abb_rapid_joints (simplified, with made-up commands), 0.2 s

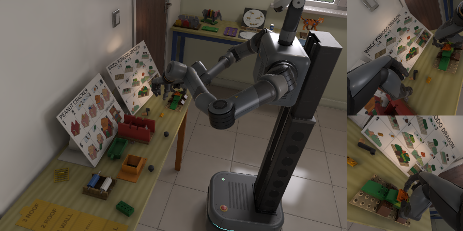R joints 23 50 -54 120 8 -91 79, 509 -200 62, -3 -16 -99, 94 -33 2, 14, tips 17 24 108, 26 66 109, 6 44 67, -13 41 59. L joints 58 52 -64 112 54 -57 34, 580 22 171, 1 1 -100, -75 66 0, 30, tips 17 -24 123, 26 -70 125, 6 -70 124, -13 -40 66. Torso joints 661. Camera 424 1286 977, 5 -81 -59, -99 -12 7
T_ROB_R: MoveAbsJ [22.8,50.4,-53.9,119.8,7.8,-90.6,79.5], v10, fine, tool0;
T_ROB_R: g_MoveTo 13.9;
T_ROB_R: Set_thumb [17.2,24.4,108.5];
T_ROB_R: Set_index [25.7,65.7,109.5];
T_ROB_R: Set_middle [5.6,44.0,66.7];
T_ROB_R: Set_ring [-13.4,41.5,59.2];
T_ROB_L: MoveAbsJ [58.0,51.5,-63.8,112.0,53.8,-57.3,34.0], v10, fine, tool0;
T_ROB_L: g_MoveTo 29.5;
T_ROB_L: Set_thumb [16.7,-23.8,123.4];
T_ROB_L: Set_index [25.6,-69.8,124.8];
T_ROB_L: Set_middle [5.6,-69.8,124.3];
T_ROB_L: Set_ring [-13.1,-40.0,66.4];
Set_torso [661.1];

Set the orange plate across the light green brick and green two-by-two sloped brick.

T_ROB_R: MoveAbsJ [22.6,50.3,-54.2,119.4,7.4,-90.1,79.6], v20, fine, tool0;
T_ROB_R: g_MoveTo 0.0;
T_ROB_R: Set_thumb [17.6,27.1,106.7];
T_ROB_R: Set_index [25.7,60.8,107.5];
T_ROB_R: Set_middle [5.6,44.0,65.9];
T_ROB_R: Set_ring [-13.5,42.0,59.0];
T_ROB_L: g_MoveTo 29.7;
T_ROB_L: Set_thumb [16.4,-23.3,123.5];
T_ROB_L: Set_index [25.1,-69.3,124.4];
T_ROB_L: Set_middle [5.6,-70.3,124.1];
T_ROB_L: Set_ring [-13.4,-39.9,66.5];
